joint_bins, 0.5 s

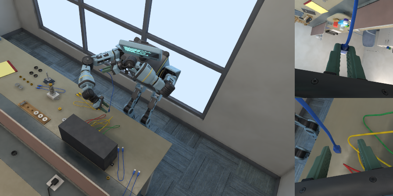R joints 119 27 -102 77 137 -68 97, 523 -47 143, -35 59 -73, 87 50 -1, 50. L joints 146 22 -72 87 101 -59 16, 531 -57 560, 43 -75 -50, 87 49 0, 13. Torso joints 380. Base. Camera 1412 750 1568, -62 -31 -72, -55 82 12

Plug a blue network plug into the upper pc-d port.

128 128 128 128 128 128 128 115 128 128 128 128 128 128 128 0 128 128 128 128
